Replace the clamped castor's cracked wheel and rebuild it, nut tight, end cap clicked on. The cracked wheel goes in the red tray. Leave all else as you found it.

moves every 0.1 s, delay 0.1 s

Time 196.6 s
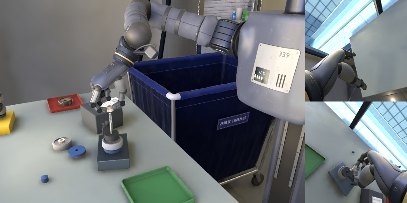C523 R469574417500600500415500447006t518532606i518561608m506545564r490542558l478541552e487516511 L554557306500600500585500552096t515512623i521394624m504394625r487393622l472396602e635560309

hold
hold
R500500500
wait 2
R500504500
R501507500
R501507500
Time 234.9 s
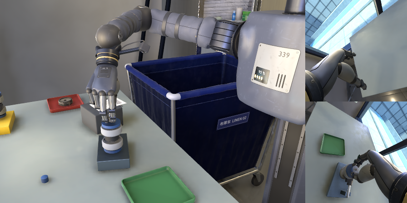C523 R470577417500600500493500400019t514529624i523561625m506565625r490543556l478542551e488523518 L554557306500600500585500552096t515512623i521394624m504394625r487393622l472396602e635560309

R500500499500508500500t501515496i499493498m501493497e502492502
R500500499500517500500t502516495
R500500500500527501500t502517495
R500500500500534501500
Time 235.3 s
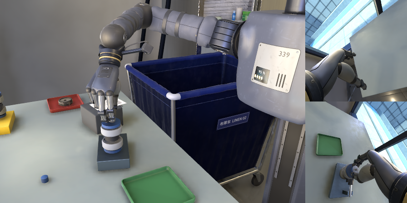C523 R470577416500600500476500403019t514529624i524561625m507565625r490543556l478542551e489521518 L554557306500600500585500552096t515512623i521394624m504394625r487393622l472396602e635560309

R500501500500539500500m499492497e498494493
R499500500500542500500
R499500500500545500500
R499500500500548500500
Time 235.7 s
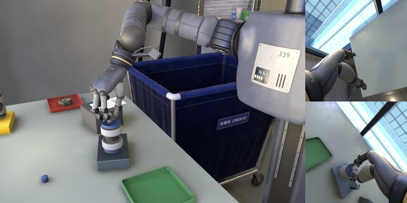C523 R470577416500600500422500438018t515530624i524561625m506565625r490543556l478542551e487517512 L554557306500600500585500552096t515512623i521394624m504394625r487393622l472396602e635560309

R499500501500550500500e490487458
R499500501500550500500i498492497
R500500501500551500500e493490451
R500500501501551500500
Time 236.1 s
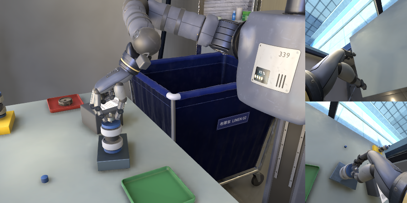C523 R469577416500600500400500497018t515530624i524562625m506565625r490543556l478542551e484513499 L554557306500600500585500552096t515512623i521394624m504394625r487393622l472396602e635560309

R500500501501551500500e498495453
R501500502501551500500e504487455
R501500502501550500500e509479458
R501500502501550500500e512479461
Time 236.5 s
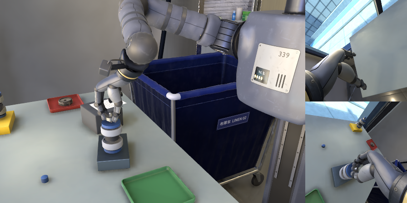C523 R469577416500600500431500572019t516530624i523562625m506565625r490543556l478542551e485507474 L554557306500600500585500552096t515512623i521394624m504394625r487393622l472396602e635560309

R501500502500551501500e510488467
R501500501500551501500e508495473
R501500501500546500500e507496479
R501500501499528499500
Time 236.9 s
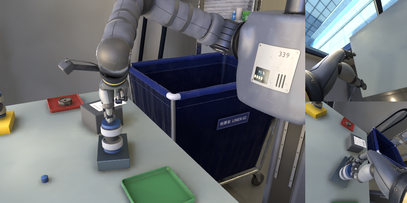C523 R469577416499600501496499600019t516530624i523562625m506565625r490543556l478542551e489504462 L554557306500600500585500552096t515512623i521394624m504394625r487393622l472396602e635560309

hold
Rt499515495i499491497
hold
Rt499511497i499494498m500495498
R502500500499495500500t500503500i499498500m500498500
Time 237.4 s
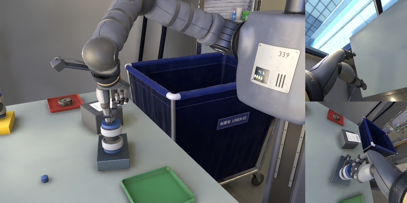C523 R469577416500600501505499600018t516530624i524562625m506565625r490543556l478542551e489504462 L554557306500600500585500552096t515512623i521394624m504394625r487393622l472396602e635560309

R502500500499487500500t500499500i499501500m500501500
R501500500499470500500t500498500i500502500m500502500e503489508
R500500500500454499500t499498500i500502500m500503500
R500500500500446499500m500502500
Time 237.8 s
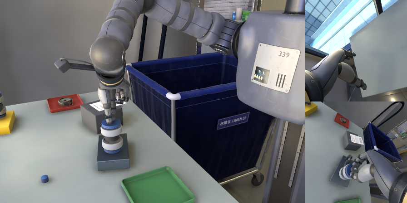C523 R469577416500600500484500599023t517528625i523564626m506566625r490543556l478542551e489502463 L554557306500600500585500552096t515512623i521394624m504394625r487393622l472396602e635560309

R500500500500445500500m500500499e501487531
R500500501499445500500m500499500
R501500501500445500500i500501499r500499502l500499501
R501500500500446500500e494510551
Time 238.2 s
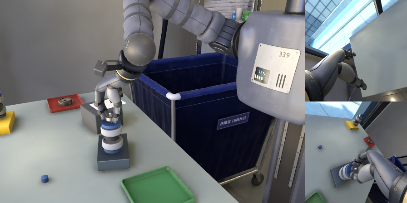C523 R469577416500600500413500549025t516526625i524565626m506567625r490543556l478542551e489497480 L554557306500600500585500552096t515512623i521394624m504394625r487393622l472396602e635560309

R500500500500446500500l500499501
R500501501500446499500r500500502l500500501
R500500500499447499500i500501501r500498503l500500503e501526556
R500500500499449500500t499500500m500501500r500498503
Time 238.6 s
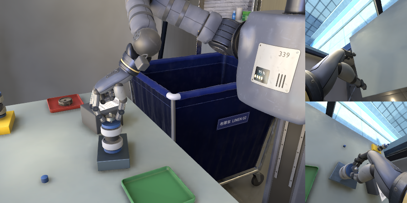C523 R469578416500600501402501481025t516526625i524566625m506567625r490542558l478541552e488502497 L554557306500600500585500552096t515512623i521394624m504394625r487393622l472396602e635560309

R499500501499452500500r500499503l500500503
R499500500500456500500
R499500500500461499500r500500503
R499500500499464499500l501500502
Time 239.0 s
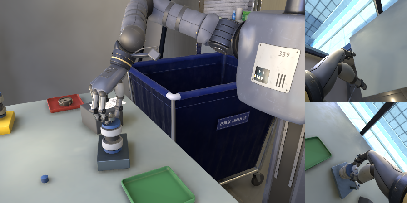C523 R469577416500600501444500417027t515526625i524567626m506568625r490540562l478541556e490512515 L554557306500600500585500552096t515512623i521394624m504394625r487393622l472396602e635560309

R499500500499464500500r500500502e497523507
R499500500499463500500e493532501
R499500500500461500500r500500501l500499501e491535496
R499500500500456500500e488537485
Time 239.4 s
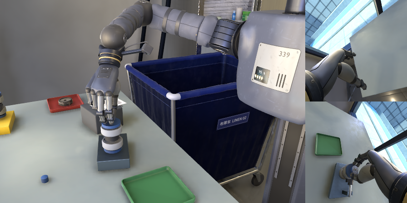C523 R469577416500600500487500401027t515526625i524567626m506568625r490540564l478541557e488520517 L554557306500600500585500552096t515512623i521394624m504394625r487393622l472396602e635560309

R500500500500451500500
R501501500500448500500
R501499499500446500500l501499501
R500500499500445500500
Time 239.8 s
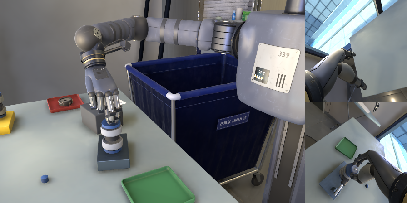C523 R469578417500600500560500420027t515526625i524567626m506568625r490540565l478540558e482533503 L554557306500600500585500552096t515512623i521394624m504394625r487393622l472396602e635560309

R500500499500446500500r500500501e491500449
R500500499500463500500
R500499500501484501500e499492484
R500500501501497501500
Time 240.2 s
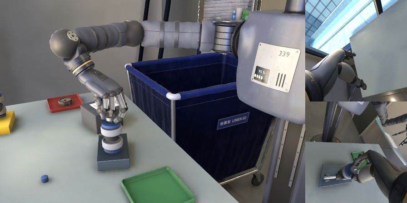C523 R469577416501600499596499471027t515526625i524567626m506568625r490540566l479539559e480532489 L554557306500600500585500552096t515512623i521394624m504394625r487393622l472396602e635560309

hold
Rt500504500i500496500m500497500
Rt500506500i500494500m500495500
Rt500506500i500494500m500495500
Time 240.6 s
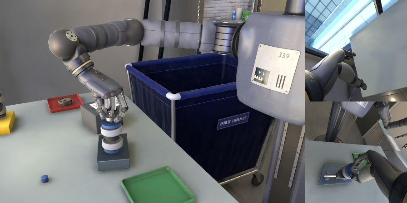C523 R469577416500600500596500472025t515527625i524567626m506567625r490540566l479539559e480532488 L554557306500600500585500552096t515512623i521394624m504394625r487393622l472396602e635561309

R500500501500502500500t500501499i500499499m500495500
R500500501500505500500m500495500
R500501500500511500500t500507499i499495499m500499500
R500500500500519500500t501514497i499492499m500497498r500501498l500501499
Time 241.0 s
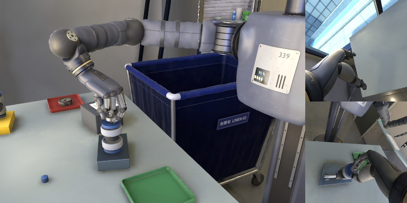C523 R469577416500600500595500469022t515527625i524565626m506562626r490540566l479539559e480532489 L554557306500600500585500552096t515512623i521394624m504394625r487393622l472396602e635561309

R500500501500532500500t502517496i499490498m500495497r500500497l500500497
R501501501500545501500r500500497l501500497e508497542
R501500501500551501500t504517495m499494497r500500497l501500497
R501500501499552500500t505519495i498490497m499493497r500500497
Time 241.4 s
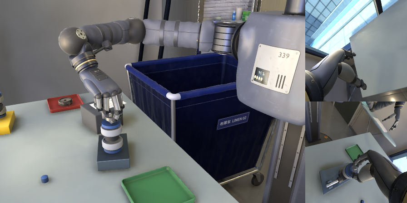C523 R469577416500600501565501424018t513529625i525563626m507562625r490540563l479539556e483531506 L554557306500600500585500552096t515512623i521394624m504394625r487393622l472396602e635560309

R501501500499549500500t506520494i498489497m499492497r500500497l500500498e514489536
R501500500499545500500r500500497l500500498
R502500500500543500500l500500498e510483518
R502501500500542500500t507520494r500501497l500501498
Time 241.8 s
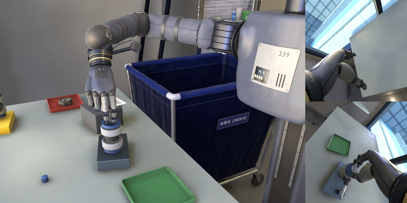C523 R469577417500600500501500400018t513529625i525563626m506561625r490540559l479539554e488526517 L554557306500600500585500552096t515512623i521394624m504394625r487393622l472396602e635560309

R502501499500541500500
R502500499500540501500e500486494
R502500499501540501500i497489496r499501499l500501499
R502501499501542500500e494486480
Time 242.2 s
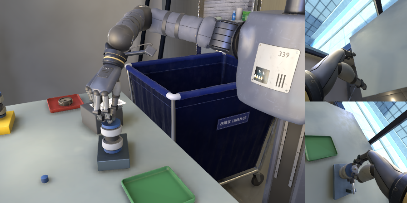C523 R469577417500600500451500413018t513529625i525563626m505562625r491541557l479540552e489522518 L554557306500600500585500552096t515512623i521394624m504394625r487393622l472396602e635560309

R501501499500546500500
R501500499501551501500t508520494r500502499l500501499
R501500498501553501500e489484449
R501500498501553501500
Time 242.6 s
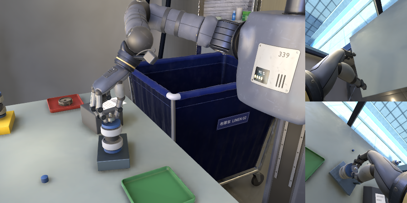C523 R469577417501600499407501462018t514529625i524563626m505561625r490542556l478541551e485517507 L554557306500600500585500552096t515512623i521394624m504394625r487393622l472396602e635560309

R500500498501553501500
R500500498501553500500e496496448
R500500498501553500500e503485449
R500500498501553500500e509476450
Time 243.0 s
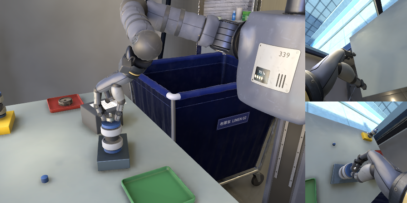C523 R469578417501600499407501537018t515529625i524563626m505561625r490543556l478542551e483513486 L554557306500600500585500552096t515512623i521394624m504394625r487393622l472396602e635560309

R499500498501553500500e512477455
R499500498501553500500e511485461
R498500499501553500500e510492467
R498500499501548500500e508495474
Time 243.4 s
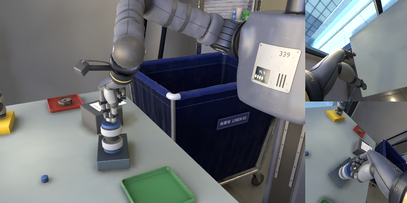C523 R470578417500600499469501595018t515529625i524564626m505561625r490543556l478542551e488504465 L554557306500600500585500552096t515512623i521394624m504394625r487393622l472396602e635560309

R498499499501530500500
hold
hold
R498500500500500501500
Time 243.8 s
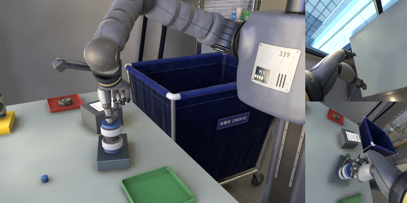C523 R470578416501600500504500600018t515530625i524564626m505561625r490543556l478542551e489504462 L554557306500600500585500552096t515512623i521394624m504394625r487393622l472396602e635560309

hold
R498499500500500500500
R498500500500499500500t503514496i499491497m500495497
R498500500500495500500t501504499i500497499m500499499
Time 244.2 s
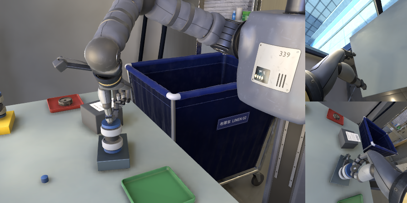C523 R470578416500600500504500600018t515529625i524564626m505561625r490543556l478542551e489504462 L554557306500600500585500552096t515512623i521394624m504394625r487393622l472396602e635560309

R498499500500488500500t500499500i500501500m500501500
R498499500500471500500t500498500i500502500m500502500e503490507
R498500500500454500500t500497500i499503500m500503500
R499500500501446500500t500496500i499503500m500503500
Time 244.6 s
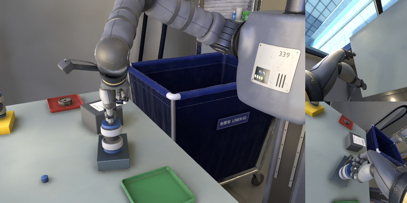C523 R469578416500600500465500594024t515527625i524567626m505565625r490543556l478542551e489500465 L554557306500600500585500552096t515512623i521394624m504394625r487393622l472396602e635560309

R500499500500446500500i500503500m500502500e502486528
R500499500500446500500m500502500
R500500500500446500500t500501500i500500499r500499502l500499501e496502544
R500500501500446500500i500499500m501501500r500498506l501498505
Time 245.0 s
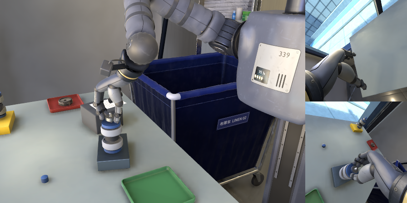C523 R469578416500600500413500549029t515524625i524569626m505567625r490543556l478542551e490497475 L554557306500600500585500552096t515512623i521394624m504394625r487393622l472396602e635560309

R500500501500446500500i500499500r500498504l500498504
R500500500500446500500i500499500r500499506l501498506
R501500500500447500500r500499505e500528556
R500500501500449500500l501500504
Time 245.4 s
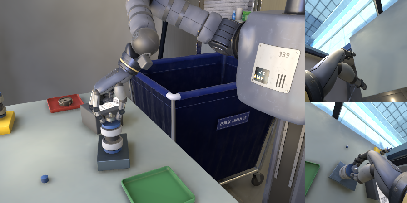C523 R469578416500600500404500471028t515525625i524568626m506568625r490541563l478539557e488502497 L554557306500600500585500552096t515512623i521394624m504394625r487393622l472396602e635560309

R499501501500452500500r500500502l500500502
R499500500499456499500r500500501
R499500500499461499500e504510518
R499500500500464500500
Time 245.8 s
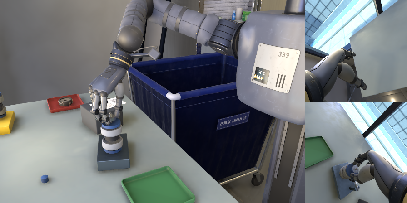C523 R469578416500600500450500414027t515525625i524568626m506568625r490540566l478539559e490512516 L554557306500600500585500552096t515512623i521394624m504394625r487393622l472396602e635560309

R499500500500464500500e496524506
R499500500500463499500e492537502
R498501501500461499500e491537497
R499500500500456500500t500501499e489535487
